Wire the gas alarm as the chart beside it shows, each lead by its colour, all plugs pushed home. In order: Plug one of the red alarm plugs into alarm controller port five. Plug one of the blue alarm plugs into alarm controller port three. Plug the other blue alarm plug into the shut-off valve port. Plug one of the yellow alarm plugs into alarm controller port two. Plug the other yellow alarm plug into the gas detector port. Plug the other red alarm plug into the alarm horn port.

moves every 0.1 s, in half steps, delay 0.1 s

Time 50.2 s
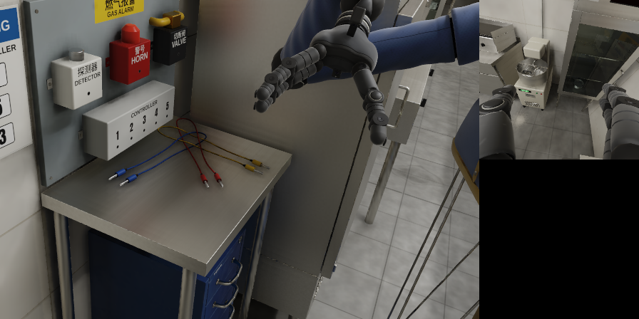C529 R541565412470550419405493531152t500408677i515590678m485590678e551594557

R502498496
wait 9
B501503501
B505512505
B509523510
B513534514
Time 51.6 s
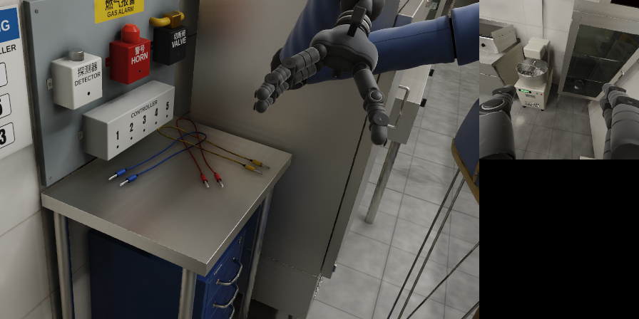C529 R541564410471550418405493530152t500408677i515590678m485590678e549594554

B517543517
B520550520
B522556523
B523559525
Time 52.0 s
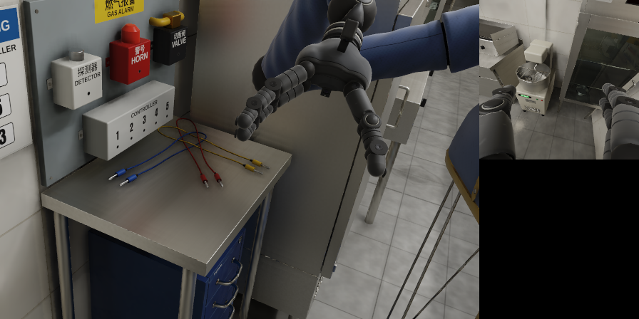C529 R533565384475550417403493525152t500408677i515590678m485590678e535594530

R504498500 B522558524
B521556523
B520551522
B517544519
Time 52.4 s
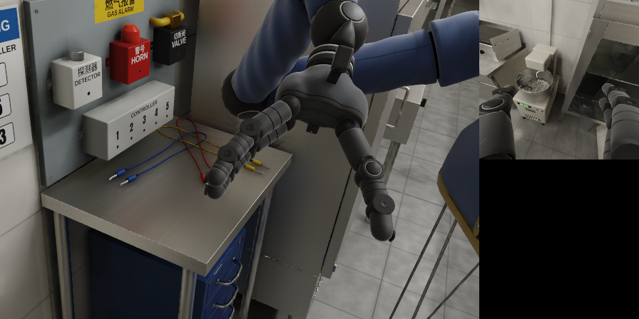C529 R527565349481550416402493518152t500408677i515590678m485590678e518594495

B514535514
B510524510
B505512505
hold
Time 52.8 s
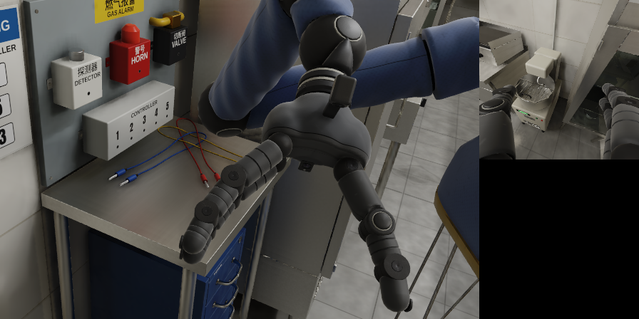C529 R523565327485550415401493513152t500408677i515590678m485590678e508594474

hold
hold
hold
hold
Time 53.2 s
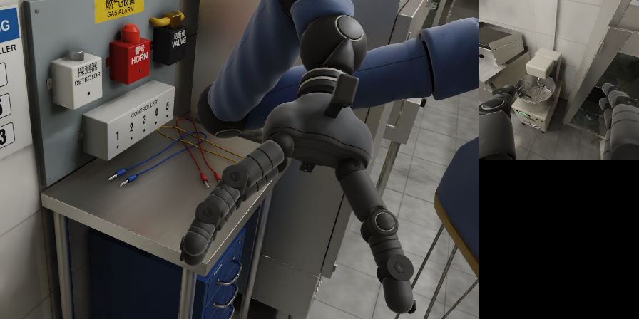C529 R524565327485550415401493513152t500408677i515590678m485590678e507594472

hold
hold
hold
hold
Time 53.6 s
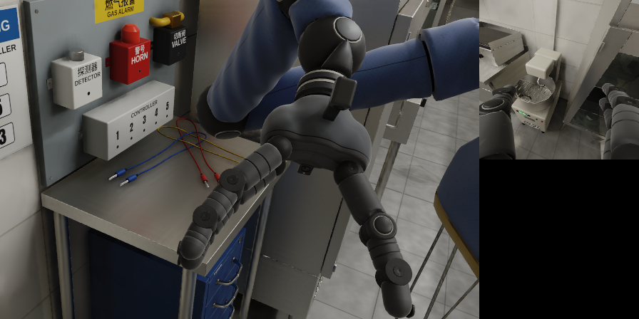C529 R523565327485550415401493513152t500408677i515590678m485590678e507594472

hold
R501498498
R499498502 B500500502
R499498506500502500500 B500500505
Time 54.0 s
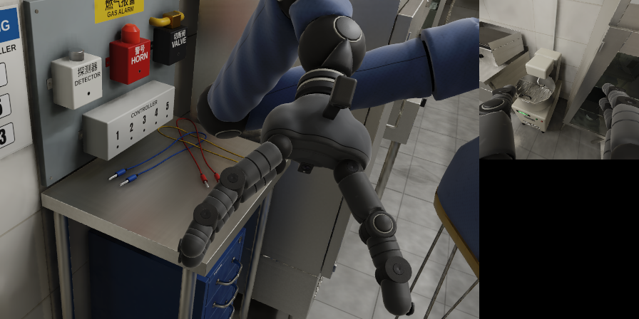C529 R523565327485550415401493513152t500408677i515590678m485590678e508594472

R497500510500504500500 B500500507
R494498513500504500500 B500500509
R492498516500504500500 B500500511
R492498521502504501500 B500500513
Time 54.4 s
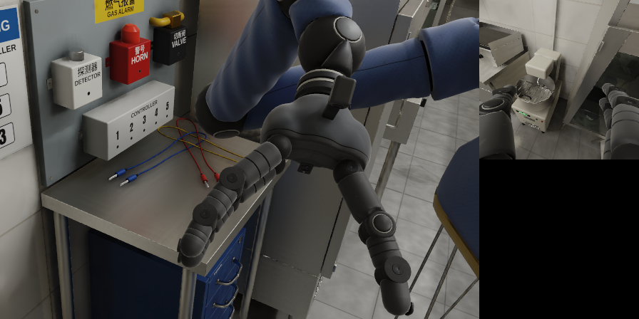C529 R523565327485550415401493513152t500408677i515590678m485590678e506594472

R489498526502506501500 B500500514
R487498527500508500500 B500500516
R485498530500508500500 B500500518
R484498532500506500500 B500500519
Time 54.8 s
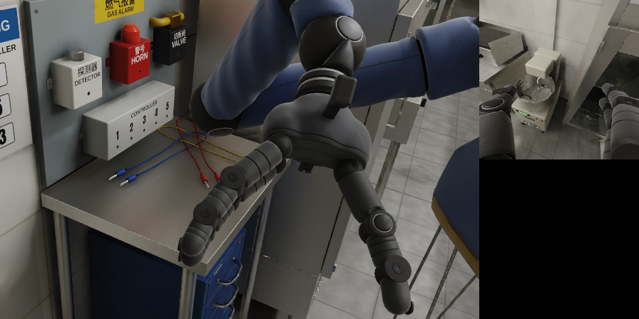C529 R523565327485550415401493514152t500408677i515590678m485590678e504593471

R483498534500508500500 B500500520
R482500536500508500500 B500500522
R482498536500508500500e508506542 B500500522
R481498538502510501500e505504538 B500500523
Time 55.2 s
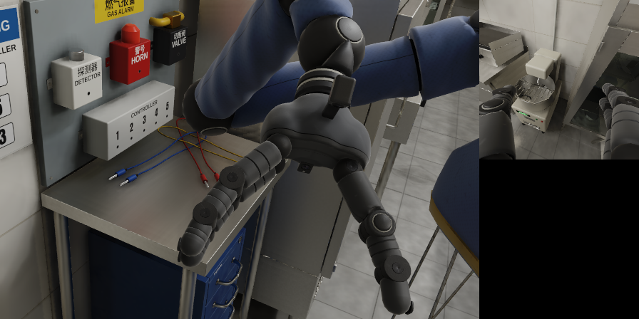C529 R523565327485550414401494513152t500408677i515590678m485590678e500592471

R480498539502510501500e505500543 B500500523
R480500539500510500500e507500553 B500500523
R482498540500508500500e507500553 B500500523
R482498540500508500500 B500500523
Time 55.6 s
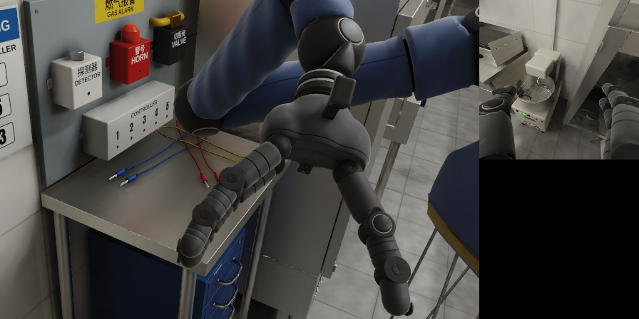C529 R523565327485550415401493514152t500408677i515590678m485590678e496592468

R481498538500510500500 B500500523
R482498536502510501500 B500500522
R483498534502508501500 B500500521
R483498534500508500500 B500500520
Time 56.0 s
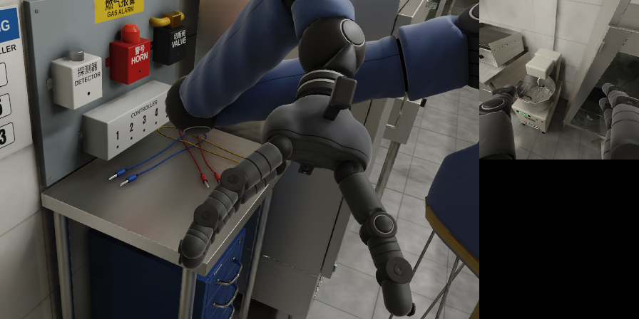C529 R524565327485550415401493513152t500408677i515590678m485590678e492590467

R486498533500508500500 B500500519
R487498529502506501500 B500500518
R487498525502506501500 B500500516
R489498521500506500500 B500500514
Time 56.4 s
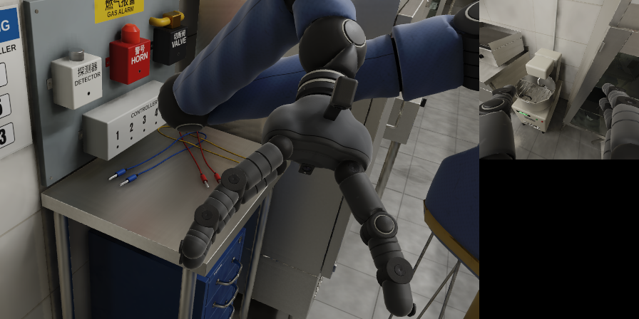C529 R524565327485550415401493513152t500408677i515590678m485590678e488589465

R493498519500504500500 B500500512
R494498517500504500500 B500500510
R495496513 B500500508
R498496508 B500500506
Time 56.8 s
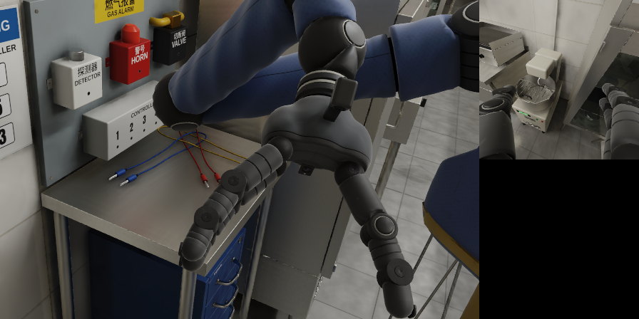C529 R524565326485550415401493513152t500408677i515590678m485590678e486588465

R501498503502502501500 B500500504
hold
hold
hold
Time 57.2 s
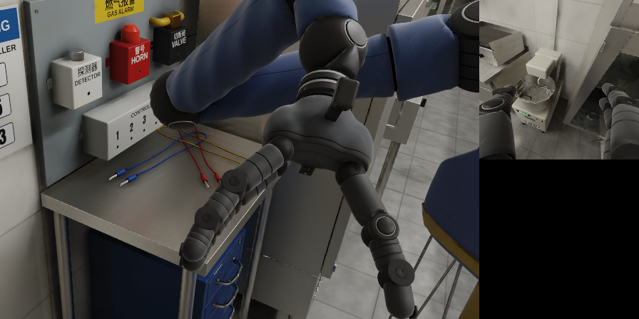C529 R524565326485550415401493513152t500408677i515590678m485590678e485587463

R488498505500502500500t500503500i500497500m500497500e503490539
R470498514500506500500t500512500i500489500m500489500e501470574
R447496529500512500500i500489500m500489500e502450608
R428496540500514500500t500510499i500489499m500489499e510438631
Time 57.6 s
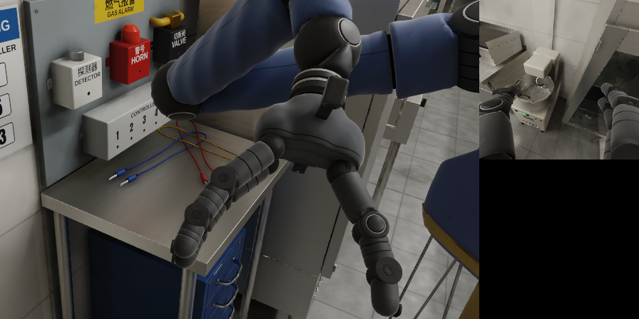C529 R520565328483551415401493515151t500413677i515586679m485586679e485583470

R417496550500516500500t500508499i500490499m500490499e522458630
R409496557499518502500t500507500i500489500m500489500e533488613
R406498562500520500500t500506500i500488500m500488500
R406498567500522500500t500506500i500488500m500488500
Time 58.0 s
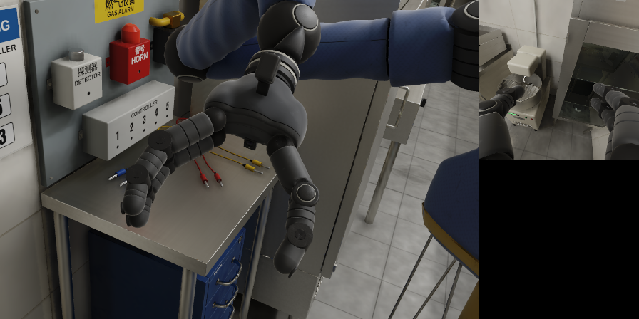C529 R502565339473551418404493527123t500425677i515571678m485571678e488573494

R409496573499522502500t500507500i500488500m500488500
R415498576499520502500t500508500i500488500m500488500
R420498579500520500500t500508500i500488500m500488500
R428496576500518500500t500509500i500488497m500488497
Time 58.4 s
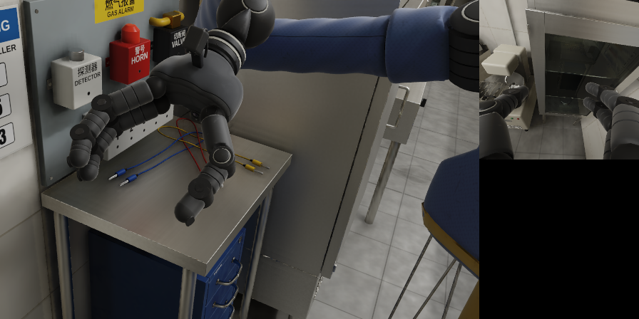C529 R481565356461551423409493542101t500433677i515557678m485557678e497572514

R446496558499514502500t500509500i500488492m500488492
R469498536499510502500t500510500i500487486m500487486
R487498516t500509500i500488485m500488485
Rt500511496i500489490m500489490
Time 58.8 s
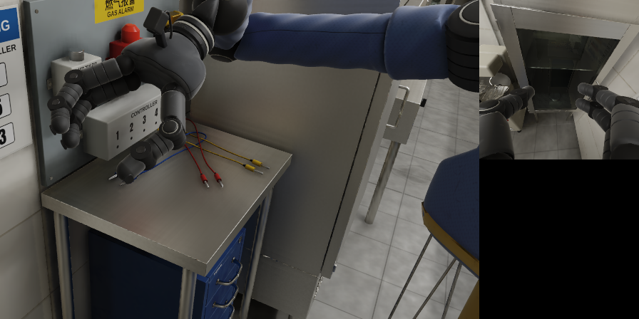C529 R468565369453550427414494551073t500444677i515540670m485540670e504570527

Rt500512489i500490495m500490495
Rt500512486i500491499m500491499
Rt500512486i500494500m500494500
Rt500510491i500495500m500495500
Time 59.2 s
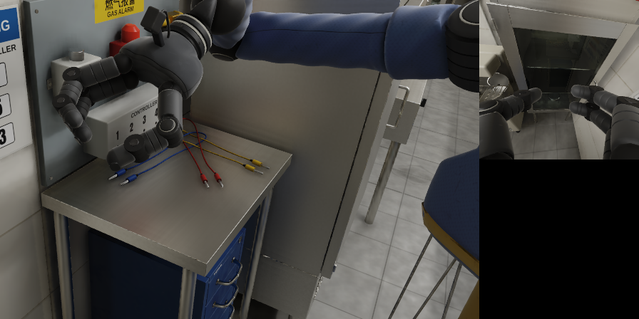C529 R467565370452550428415493552045t500459667i515527660m485527660e505570528

R504496497t500508496
R506494496t500506499
Rt500505500i500499500m500499500
R506496496
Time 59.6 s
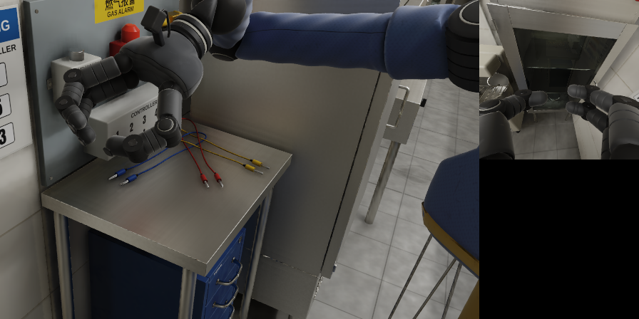C529 R467565370452550428415493552030t500470658i515523660m485523660e505570527

Rt500504499i500498499m500498499
Rt500502500i500499500m500499500
Rt500502499i500498499m500498499
R502498501t500502500i500500501m500500501
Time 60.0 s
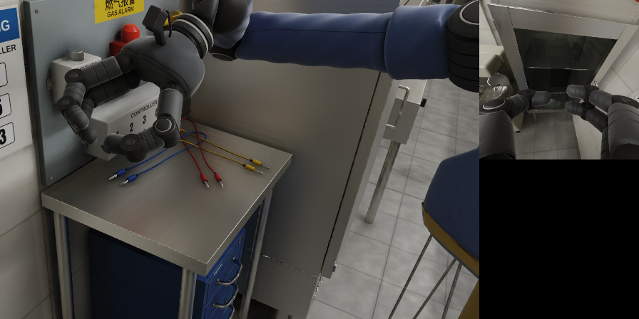C529 R468565370452550428415493552024t500475658i515521660m485521660e505570527

R503498504500502500500t500502499i500498499m500498499 B500501501
R503496504t500501501i500501501m500501501 B500501502
R503496504i500501500m500501500 B500501502
R502496510 B500502503
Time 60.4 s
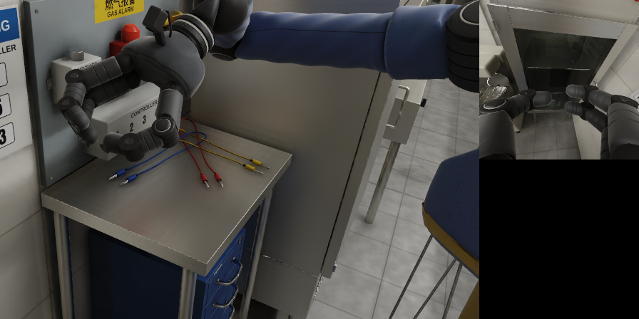C529 R468565370452550428415493552022t500477658i515521660m485521660e505570527

R502496514500502500500 B501503503
R502496514 B501503504
R499498515 B500503505
R498498517500502500500 B500503505
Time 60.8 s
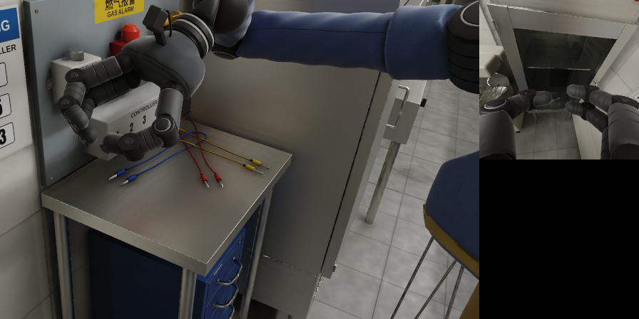C529 R468565370452550428415493552023t500477659i515522660m485522660e506569528

R500496522 B501504505
R499496524502502501500 B501504506
R497498523502504501500 B501505507
R496498525500504500500 B501505507
